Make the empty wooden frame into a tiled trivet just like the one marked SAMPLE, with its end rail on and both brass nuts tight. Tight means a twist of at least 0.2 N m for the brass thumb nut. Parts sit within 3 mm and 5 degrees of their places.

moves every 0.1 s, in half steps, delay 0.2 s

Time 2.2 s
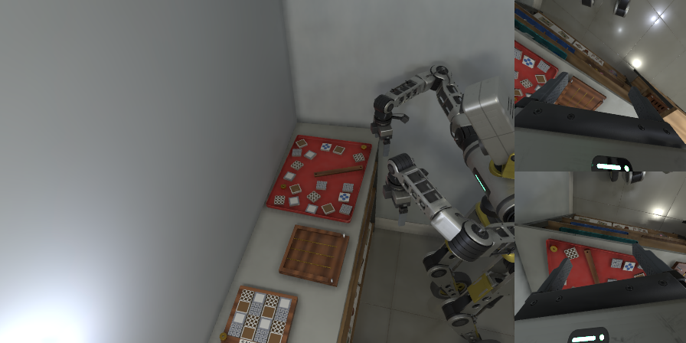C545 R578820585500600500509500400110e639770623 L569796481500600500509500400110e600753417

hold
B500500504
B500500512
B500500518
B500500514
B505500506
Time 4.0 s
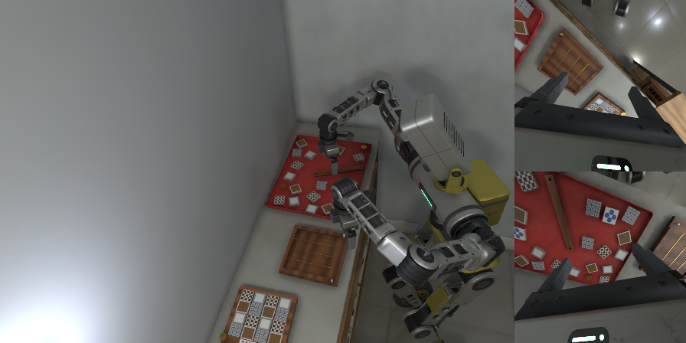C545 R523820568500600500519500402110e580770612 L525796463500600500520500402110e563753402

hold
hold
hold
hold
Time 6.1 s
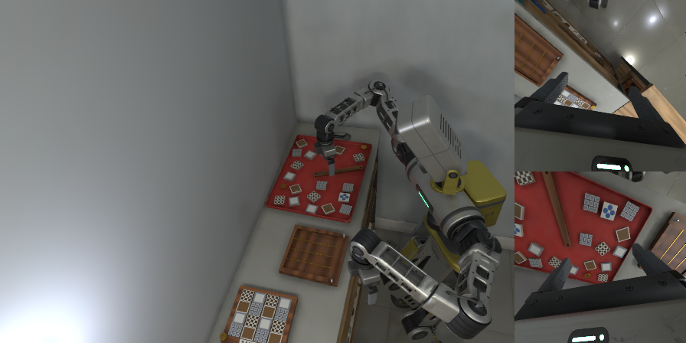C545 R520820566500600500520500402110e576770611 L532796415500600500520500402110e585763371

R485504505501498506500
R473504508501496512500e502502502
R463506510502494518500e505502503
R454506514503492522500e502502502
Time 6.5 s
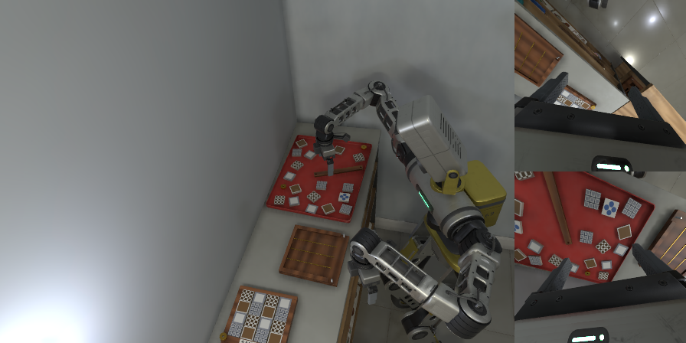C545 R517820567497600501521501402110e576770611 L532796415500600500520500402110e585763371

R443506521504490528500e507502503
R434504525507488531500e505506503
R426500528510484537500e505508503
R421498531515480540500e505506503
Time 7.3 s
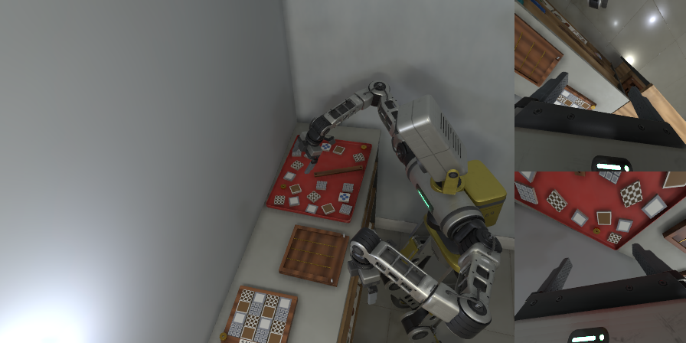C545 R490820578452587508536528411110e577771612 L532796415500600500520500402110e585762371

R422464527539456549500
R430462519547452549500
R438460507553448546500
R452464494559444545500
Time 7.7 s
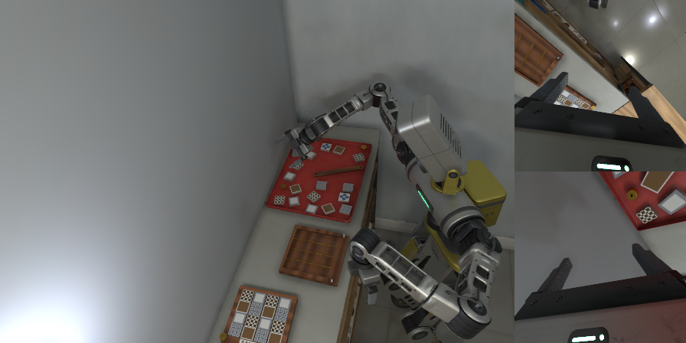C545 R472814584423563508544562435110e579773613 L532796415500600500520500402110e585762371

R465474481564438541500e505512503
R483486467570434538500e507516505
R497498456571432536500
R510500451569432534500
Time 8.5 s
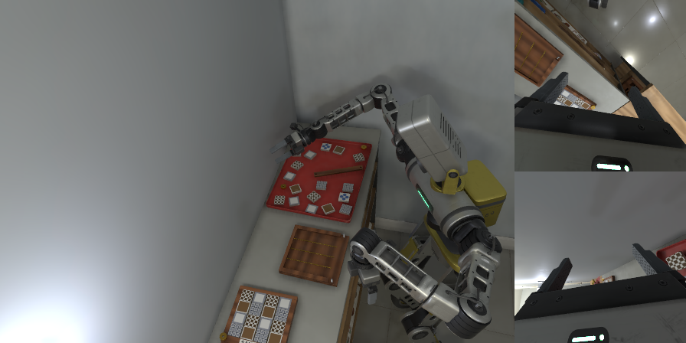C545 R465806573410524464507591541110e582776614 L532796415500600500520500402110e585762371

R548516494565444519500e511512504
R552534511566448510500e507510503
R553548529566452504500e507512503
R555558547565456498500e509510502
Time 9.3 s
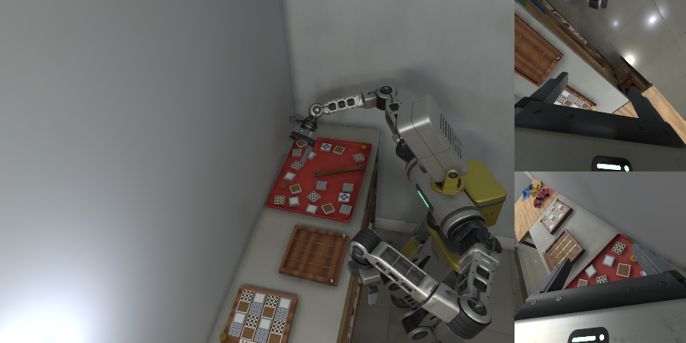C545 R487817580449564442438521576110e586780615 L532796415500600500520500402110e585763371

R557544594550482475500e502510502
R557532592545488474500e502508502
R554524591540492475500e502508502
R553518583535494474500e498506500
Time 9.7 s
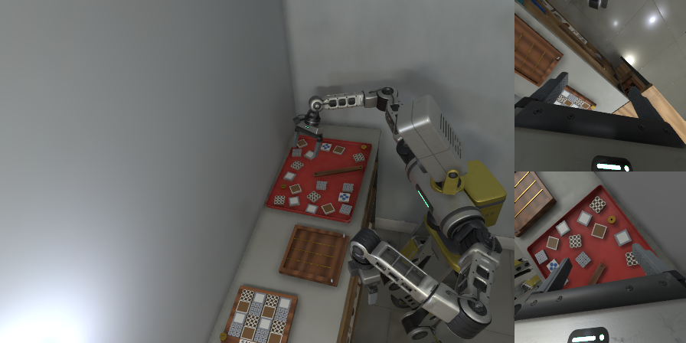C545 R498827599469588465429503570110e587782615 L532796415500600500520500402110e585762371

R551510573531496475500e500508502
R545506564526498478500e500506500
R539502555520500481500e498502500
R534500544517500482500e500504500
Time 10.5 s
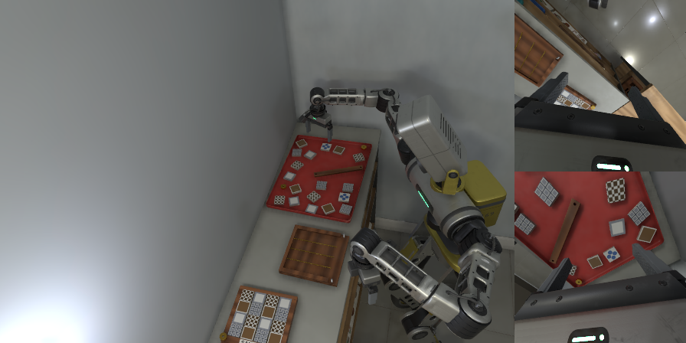C545 R516830625498600498427500568110e588784616 L532796415500600500520500402110e585763371

hold
hold
R490520502502500500480
R477542507502500500460
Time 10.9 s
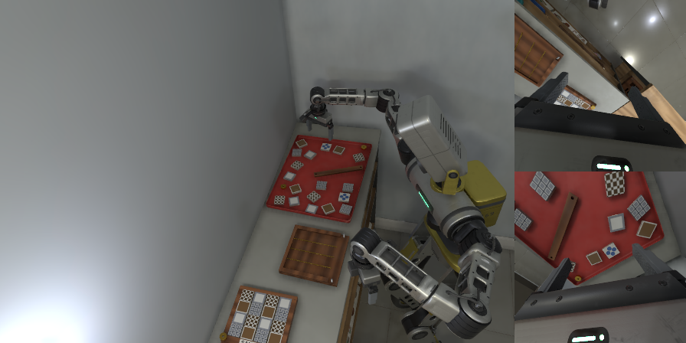C545 R517830626500600500427500568110e588784616 L532796415500600500520500402110e585763371

R466564512500498500469
R458576513500498500490
R456580514500500500500
R460574513
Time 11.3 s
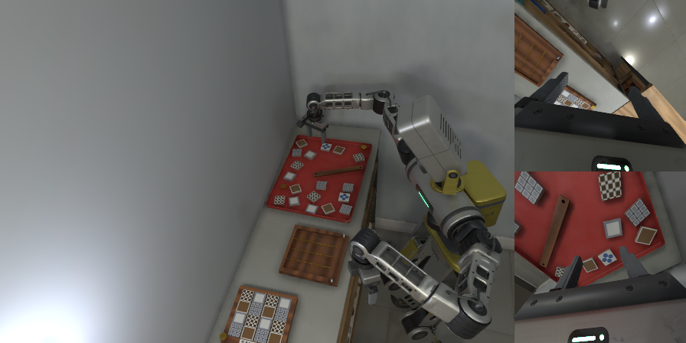C545 R512840628500600500426500567060e584785615 L532796415500600500520500402110e585763371

R470558511
R479538507
R489518504
hold
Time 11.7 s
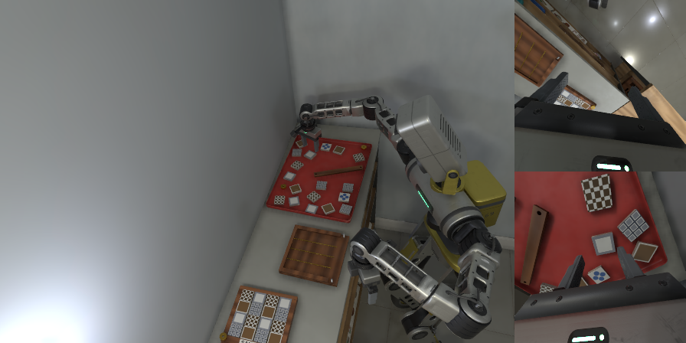C545 R504854631501600500426501568060e574789613 L532796415500600500520500402110e585763371

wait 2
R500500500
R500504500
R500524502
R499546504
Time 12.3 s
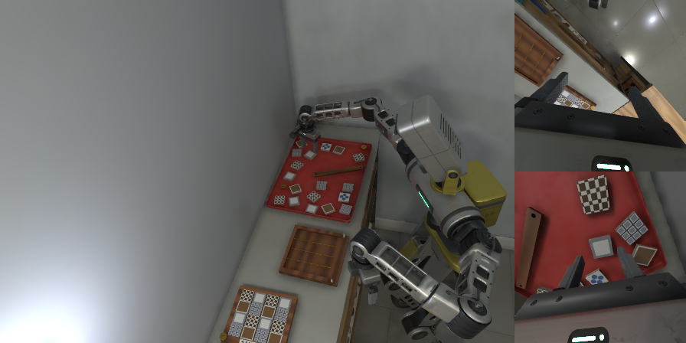C545 R503856631500600500426500568060e572790612 L532796415500600500520500402110e585763371

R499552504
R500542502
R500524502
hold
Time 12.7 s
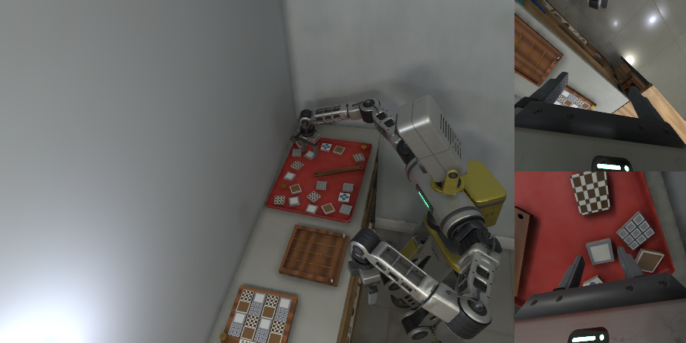C545 R503863632500600500426500568060e571792612 L532796415500600500520500402110e585763371

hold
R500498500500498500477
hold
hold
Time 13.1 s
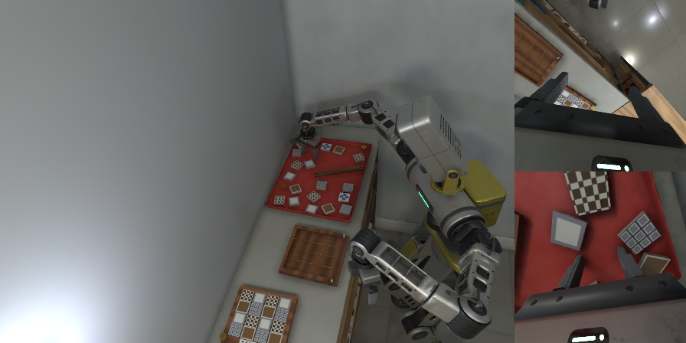C545 R503866632500600500426500568060e570793611 L532796415500600500520500402110e585763371

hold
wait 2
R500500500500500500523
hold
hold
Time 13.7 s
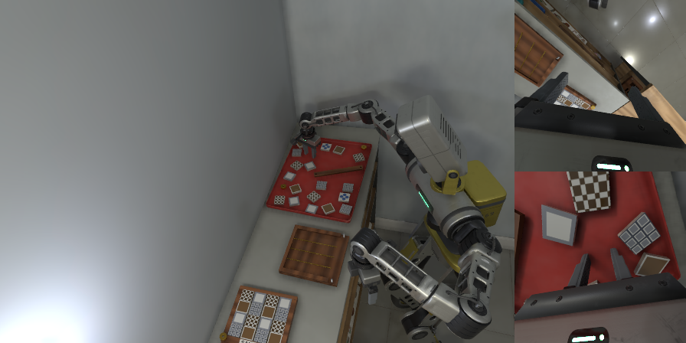C545 R503866632500600500426500567037e570793611 L532796415500600500520500402110e585763371

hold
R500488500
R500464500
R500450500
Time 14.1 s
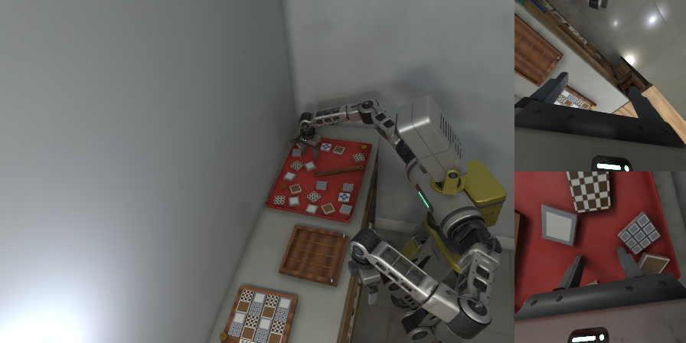C545 R503866632500600500426500567060e570793611 L532796415500600500520500402110e585763371

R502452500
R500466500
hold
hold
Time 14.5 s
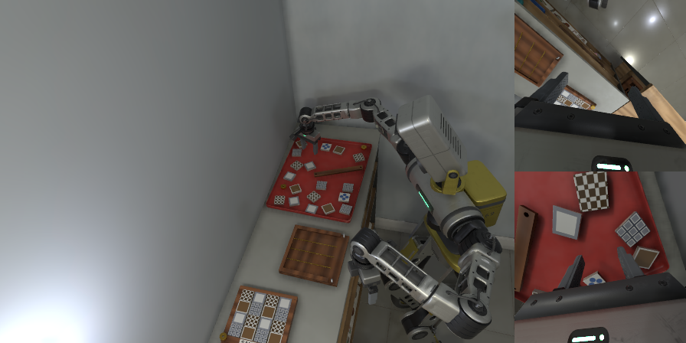C545 R503858632500600500426500567060e572791612 L532796415500600500520500402110e585763371

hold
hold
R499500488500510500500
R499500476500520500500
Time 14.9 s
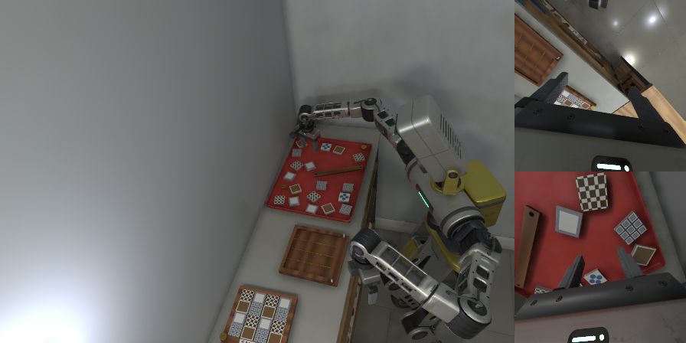C545 R503856632500600500426500567060e572791612 L532796415500600500520500402110e585763371

R497500466500528500500
R495500460500532500500
R497500456500534500500
R496500454500534500500
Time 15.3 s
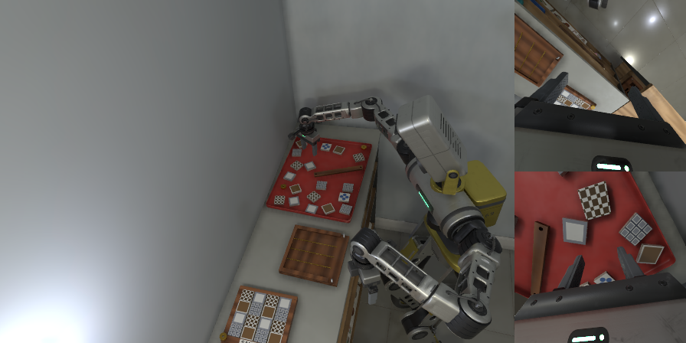C545 R503856626500600500437500578060e573790612 L532796415500600500520500402110e585763371

R496500454500534500500
R495506458500534500500
R497526468500526500500
R497546478500516500500
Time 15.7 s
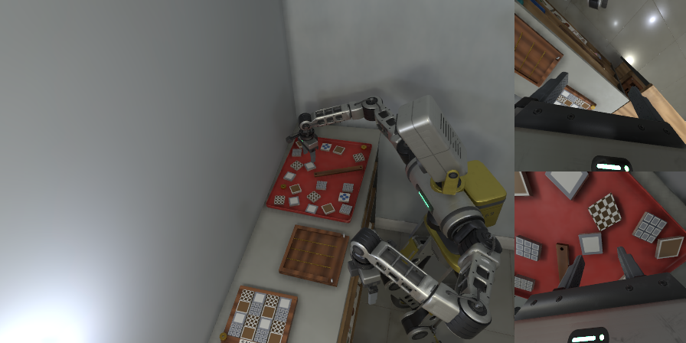C545 R502856617500600500458500591060e573790613 L532796415500600500520500402110e585763371

R500550490500508500500
R500540498
R500522500
hold
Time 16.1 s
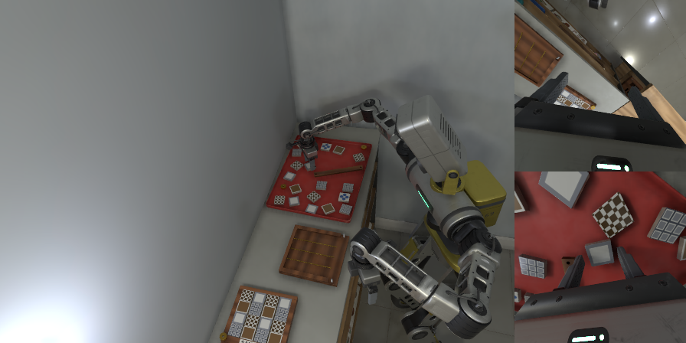C545 R502864613500600501469499595060e572792612 L532796415500600500520500402110e585763371

R500502500
R500500500500500500477
hold
hold
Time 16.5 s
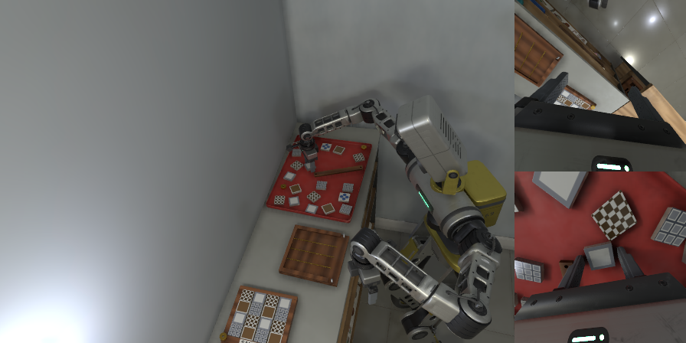C545 R502866613500600501469500595058e571792612 L532796415500600500520500402110e585763371

hold
hold
R500500500500500500490
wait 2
R500472500
R499444496
R497434478500494500500
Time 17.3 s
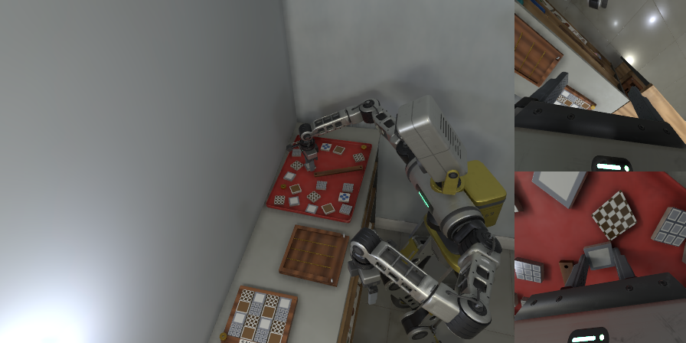C545 R502866613500600501469500595044e571792612 L532796415500600500520500402110e585763371

R494442454500488500500
R491462428500482500500
R488482408500476500500e478502494
R485494395500472498500e465504489
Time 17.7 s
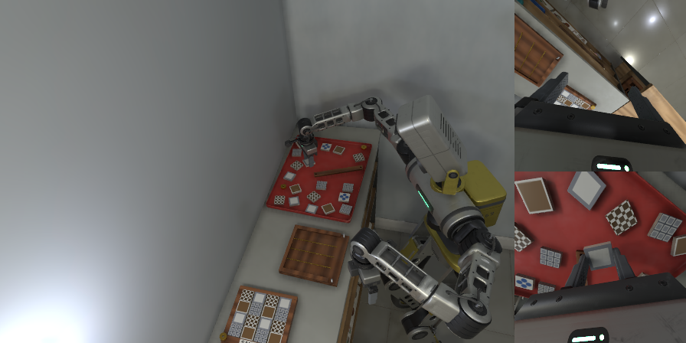C545 R501853606500600501463499593044e572790612 L532796415500600500520500402110e585763371

R485496393500472498500
R485496393500472500500
R487498392498472500500
R485500391498472500500
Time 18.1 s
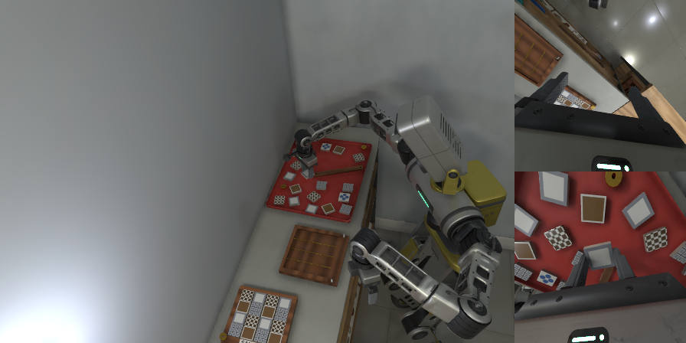C545 R498852584500600501446499584044e566791610 L532796415500600500520500402110e585762371

R485500391500472500500
R485502393500472500500
R485504393500474500500
R485506393500474500500e440510448
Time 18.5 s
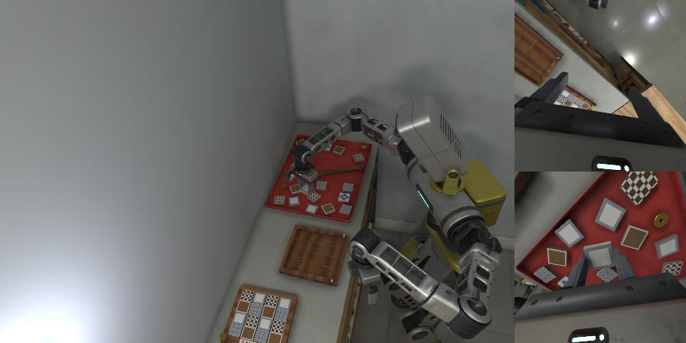C545 R495852561500600501429499571044e555795604 L532796415500600500520500402110e585762371

R487508392500472500500
R485510393498472500500
R485512393498472500500
R485510395500472500500
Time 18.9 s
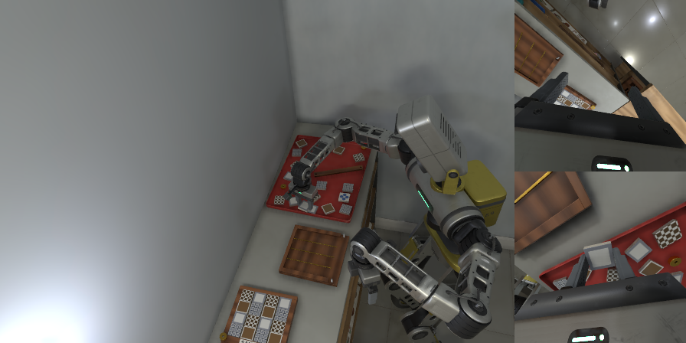C545 R492853538500600501417499555044e542797592 L532796415500600500520500402110e585762371

R487508401500474500500
R489508422500480500500
R493506448500486500500
R496502474
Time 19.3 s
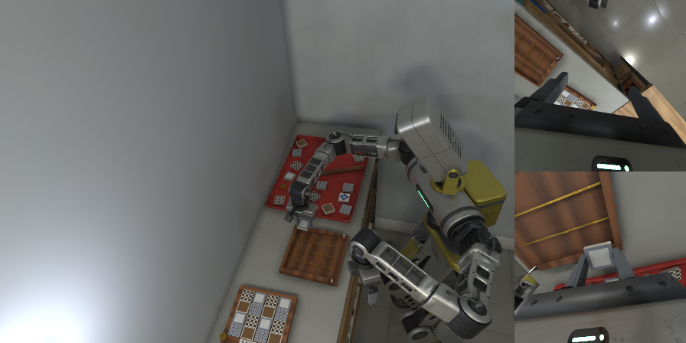C545 R489855519500600501408500540044e531800577 L532796415500600500520500402110e585762371

hold
hold
hold
hold
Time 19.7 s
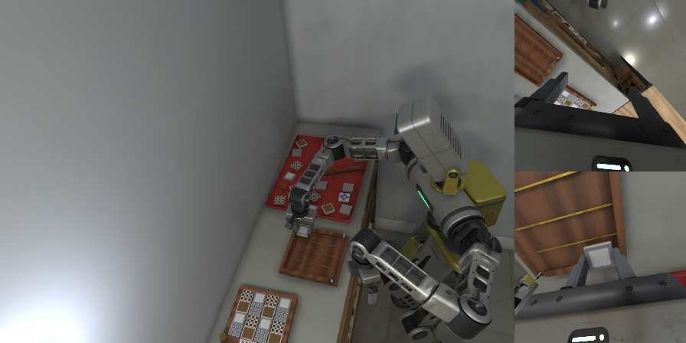C545 R488856512500600501406500534044e528801571 L532796415500600500520500402110e585762371

R502518498491500504500
R502534498485500505500
R500534502489500504500
R500520502
R500510502
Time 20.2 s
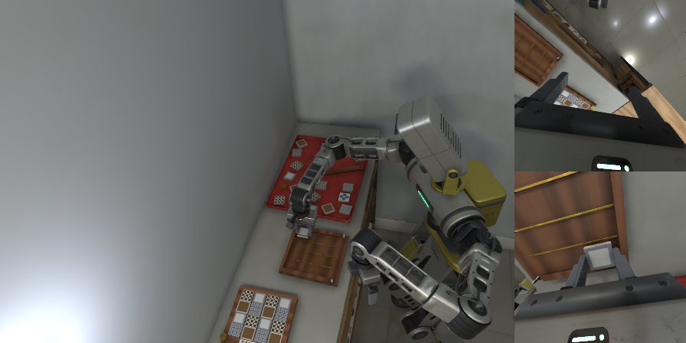C545 R488859511498600495406500534044e530803573 L532796415500600500520500402110e585762371

R500504502
R500504502507500496500
R500506502515500495510
R500504500511500496505
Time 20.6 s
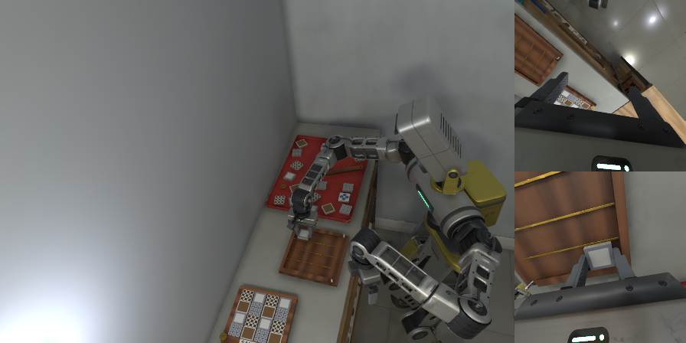C545 R488862512497600494406499534044e531804575 L532796415500600500520500402110e585762371

R500500500504500499500
hold
hold
hold
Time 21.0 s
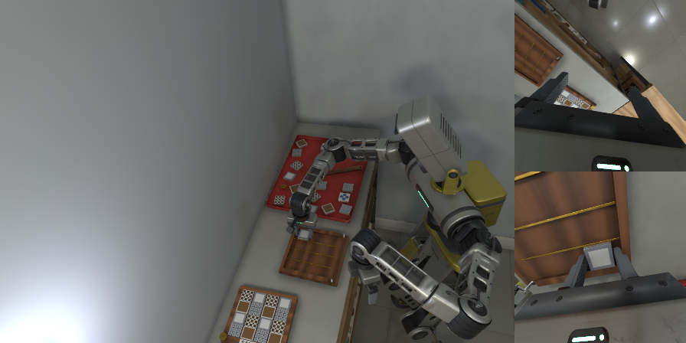C545 R488863512500600500406500534049e529804571 L532796415500600500520500402110e585762371

R500474500
R503448505
R510446528500498500500 L500500500
R518462555500496498503
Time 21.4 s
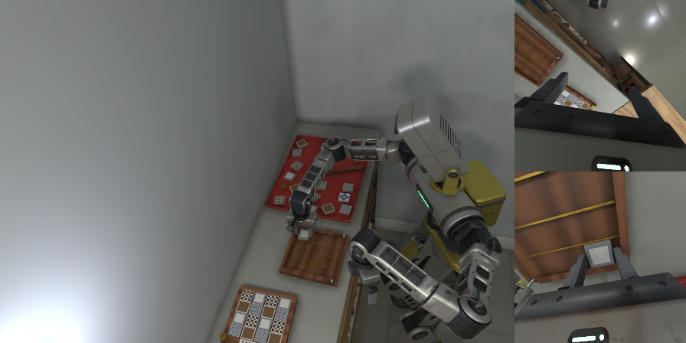C545 R488859512500600501406499534049e529803571 L532796415500600500520500402110e585762371

R528478580500496498500
R533486597500496500500
R537494605500494500500
R537498606500494500504
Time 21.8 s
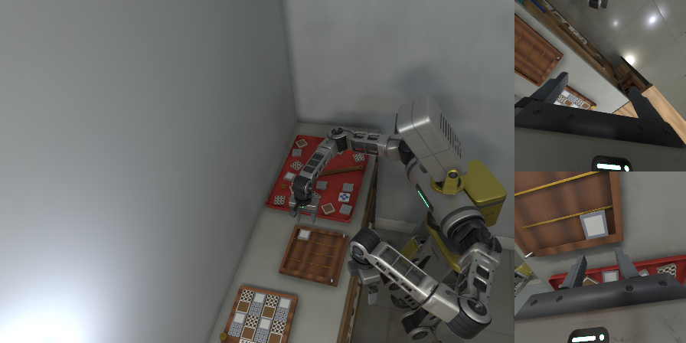C545 R493852525500600501405500531052e534799581 L532796415500600500520500402110e585762371

R537502606500494498500
R537504606500494498500
R537508606500494500500
R537512606500494500503
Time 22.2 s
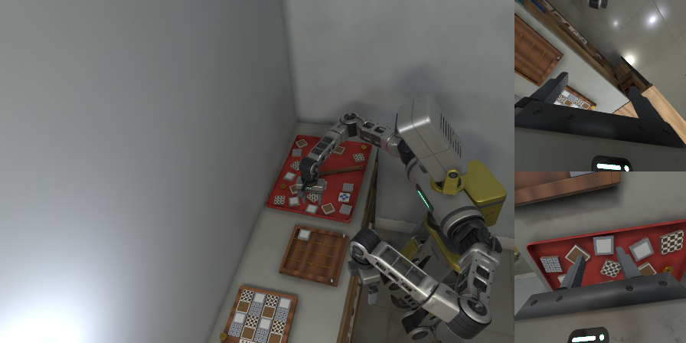C545 R501852548500600500404500527056e549796599 L532796415500600500520500402110e585762371

R537514605
R536514599502496498500
R527512578502496500500
R518508553500496500500
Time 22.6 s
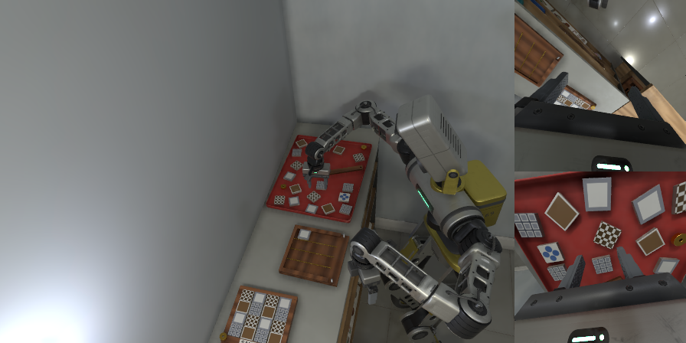C545 R509854570500600500403500524059e566792610 L532796415500600500520500402110e585762371

R510504527
hold
hold
R500500500
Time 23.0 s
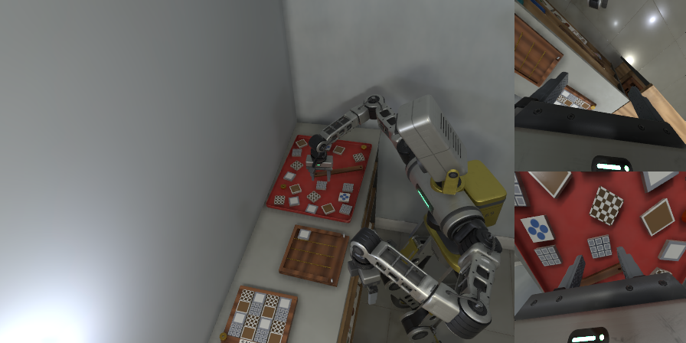C545 R512856580500600500402500521059e575789613 L532796415500600500520500402110e585762371

R500504500
R500524500
R500546500
R500552500
R500542500
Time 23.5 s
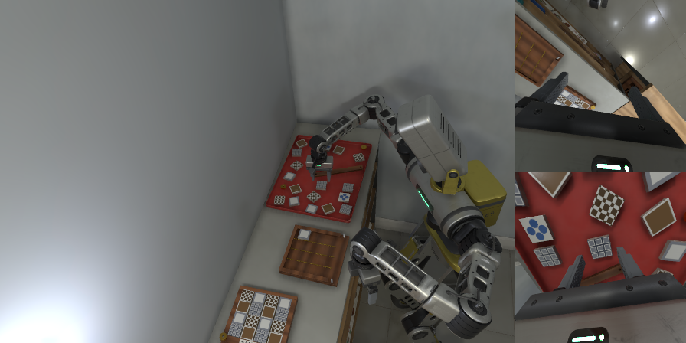C545 R512856580500600500402500521059e575789613 L532796415500600500520500402110e585762371

R500524498
hold
hold
R500498502500502500478
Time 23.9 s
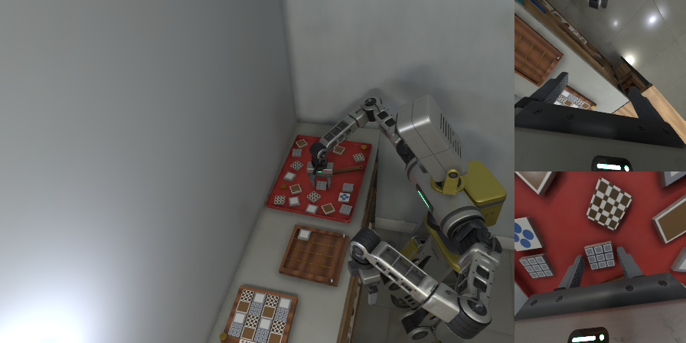C545 R512866580500600500402500521059e573791613 L532796415500600500520500402110e585762371

hold
R498500500500500500500
hold
hold
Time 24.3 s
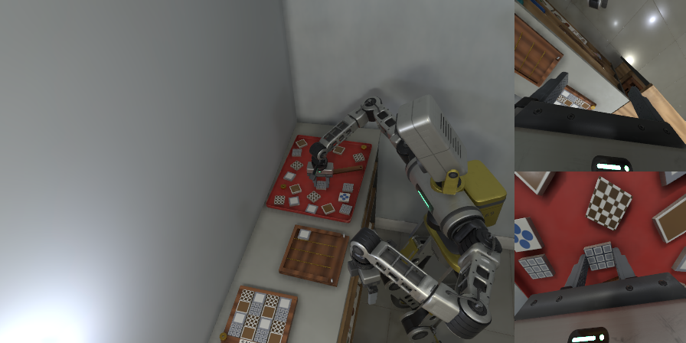C545 R512866580500600500402500522044e573791613 L532796415500600500520500402110e585762371

hold
R502474500
R501448496
R498434482
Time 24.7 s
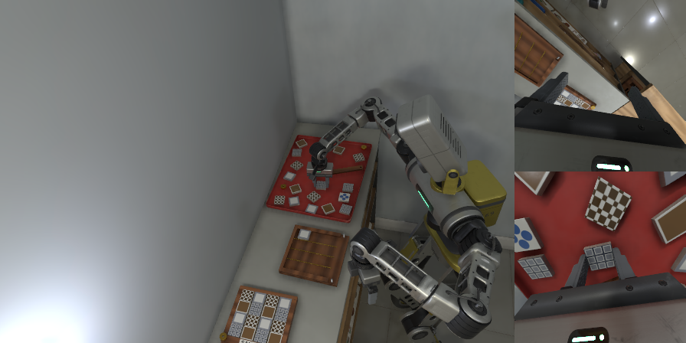C545 R512866580500600500402500522044e573791612 L532796415500600500520500402110e585762371

R493440460500502500500
R490460435500504500500
R487480413500504500500
R487492403500504500500e432514472
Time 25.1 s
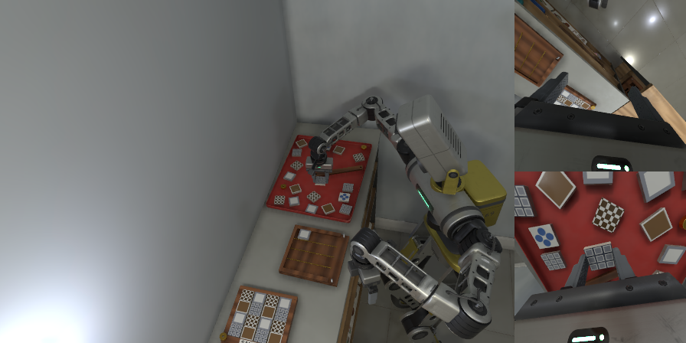C545 R511853574500600500403500523044e573790613 L532796415500600500520500402110e585762371

R484494399500504500500
R486496397500504500500
R488500396500506498500
R486504397498506500500
